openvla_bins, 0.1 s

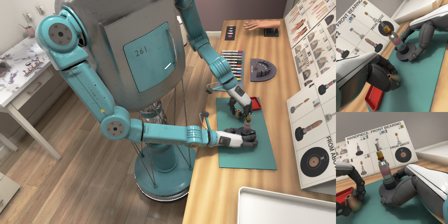R 301 87 836, 68 -14 72, 71 34 -61, 67, tips 17 14 125, 22 91 128, 5 101 126. L 306 10 893, 14 69 71, -78 -36 51, 19, tips 15 -26 125, 24 -59 125, 6 -61 125. Base. Camera 719, -14 -69 -71

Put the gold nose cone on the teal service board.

128 128 128 128 128 128 139 128 128 128 128 128 128 128 128 128 128 128 128 128 128 128 11 128 130 128 128 127 129 128 127 129 128 128 128
